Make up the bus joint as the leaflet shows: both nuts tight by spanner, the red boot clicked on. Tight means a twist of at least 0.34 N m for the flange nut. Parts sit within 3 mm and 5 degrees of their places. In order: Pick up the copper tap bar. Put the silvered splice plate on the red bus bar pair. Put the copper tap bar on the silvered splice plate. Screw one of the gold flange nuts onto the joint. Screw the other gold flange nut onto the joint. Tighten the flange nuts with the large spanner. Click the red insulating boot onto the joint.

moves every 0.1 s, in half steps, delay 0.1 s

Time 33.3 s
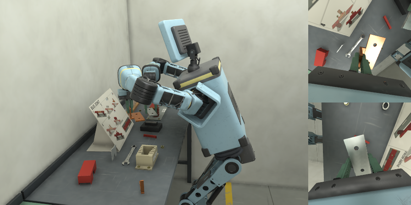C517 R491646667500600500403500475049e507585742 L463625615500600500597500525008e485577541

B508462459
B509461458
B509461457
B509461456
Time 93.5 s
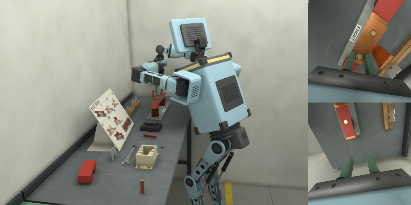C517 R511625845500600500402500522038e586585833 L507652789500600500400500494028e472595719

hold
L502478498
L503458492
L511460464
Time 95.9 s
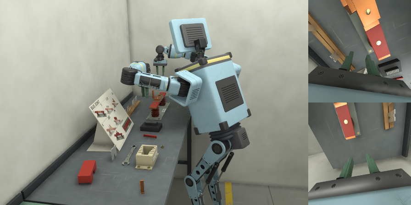C517 R511626845500600500402500522038e586585833 L480645753500600500565500424037e459589679

L489500496500406500503e501490494
L488502498500406500500e499496494
L488500498500404500500e499494494
L488500498500404500500e501492494
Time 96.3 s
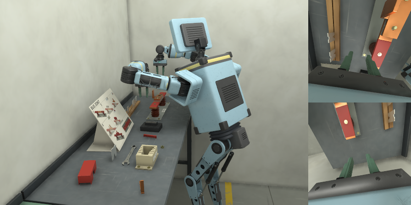C517 R511625845500600500402500522038e586585833 L477645753500600500599500484040e460587677

Re502498500 L488500498500406500500e503488493
L488500498500406500500e503488495
L489500496500406500503
L490496497500406500500
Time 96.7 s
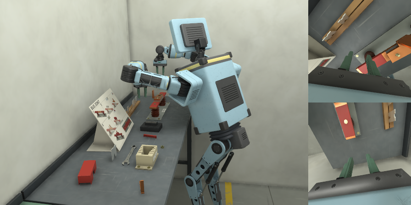C517 R511626845500600500402500522038e586585833 L475645752500600500586500552040e460585676

L489502496500406500500
L488500498500406500500e503488495
L488500498500404500500e504488497
L488500498500404500500e504488497
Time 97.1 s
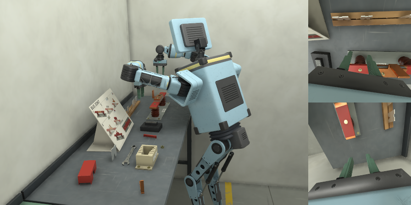C517 R511625845500600500402500522038e586584833 L472645752500600500532500595043e460584675

L489502496500406500500e503490493
L490498497500410500500e503490495
L490500497500416500500e501496496
L490498499500428500500e502494500
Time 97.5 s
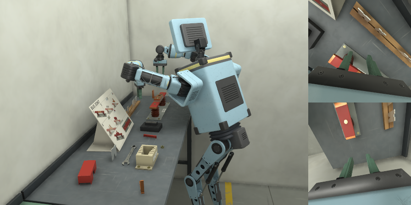C517 R511625845500600500402500522038e586585833 L470645751500600500466500594043e461581674

L492500499500442500500e502494500
L496502499500460500500e502494500
L498502498500472500500
L498498498500486500500
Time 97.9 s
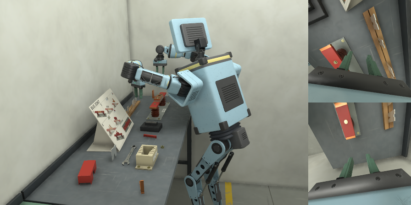C517 R511625845500600500402500522038e586585833 L468645751500600500433500574043e462580674

hold
L500500500
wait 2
B499502502
B497505505
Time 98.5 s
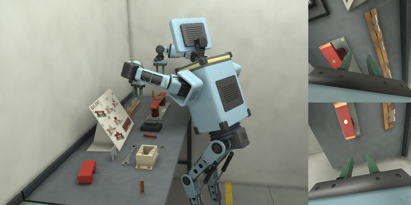C517 R511625845500600500402500522038e586584833 L468645751500600500430500571043e462580674

B494510509
B492514512
B489518516
B487521520
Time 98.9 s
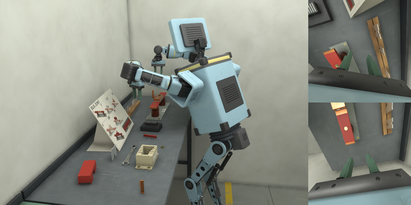C517 R506625838500600500402500519038e582584828 L466645742500600500428500569043e462580667

B485524523
B484527525
B482530527
B480532530
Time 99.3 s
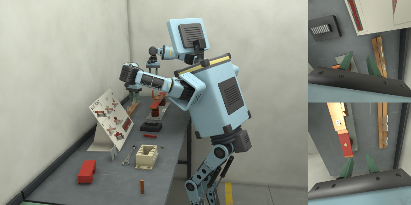C517 R494625819500600500401500512038e572584816 L461645720500600500423500564043e462580646

B479534532
B478535534
B477537535
B476538535
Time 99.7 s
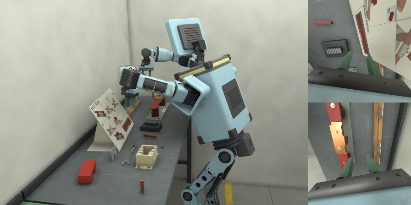C517 R481625792500600500400500502038e559584797 L458645690500600500417500556043e466580618

B476538535
B476538536
B476538536
B477537535
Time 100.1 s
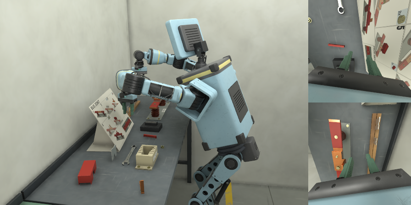C517 R469625760500600500400500492038e546584774 L457645657500600500412500547043e473580586

B477536534
B478534532
B480532530
B482530528
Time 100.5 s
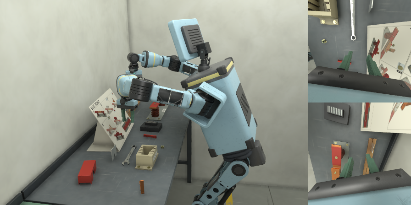C517 R462625729500600500402500482038e537584750 L460645626500600500408500538043e483580556

B483527526
B485525523
B487522520
B489518517
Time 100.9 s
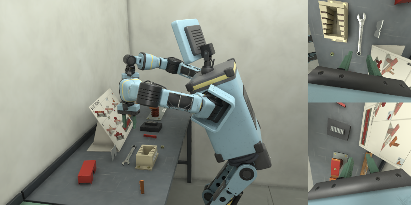C517 R458625706500600500403500475038e531584732 L464645603500600500405500531043e492580534

B491514514
B494510510
B496506506
hold
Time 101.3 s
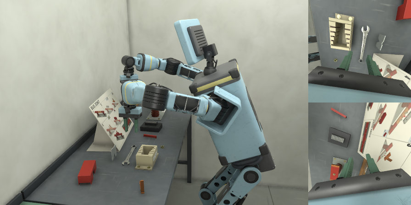C517 R457625695500600500404500471038e528584722 L466645592500600500404500528043e498580522

hold
hold
hold
hold
